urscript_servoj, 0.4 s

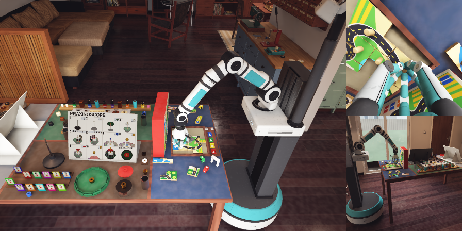R joints -13 47 97 0 38 25, 593 127 815, -3 -1 -100, 98 -19 -3, 6, tips 0 -11 146, 11 -4 147, 7 9 147, -6 9 146, -10 -3 147. Torso joints 689. Base. Camera 680 1213 1880, -3 -80 -60, -100 2 2
servoj([-0.2346, 0.8142, 1.6935, -0.0079, 0.6652, 0.4290])
rq_move(245)
set_thumb([0.000, -0.011, 0.146])
set_index([0.011, -0.004, 0.147])
set_middle([0.007, 0.009, 0.147])
set_ring([-0.006, 0.009, 0.146])
set_little([-0.010, -0.003, 0.147])
set_torso([0.689])
set_base([0.000, 0.000, 0.0000])

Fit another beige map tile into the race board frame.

servoj([-0.2325, 0.8213, 1.6928, -0.0082, 0.6578, 0.4272])
rq_move(255)
set_thumb([0.000, 0.002, 0.139])
set_index([-0.009, 0.002, 0.135])
set_middle([-0.005, -0.008, 0.134])
set_ring([0.004, -0.006, 0.134])
set_little([0.011, 0.001, 0.134])
set_base([0.000, 0.000, 0.0002])
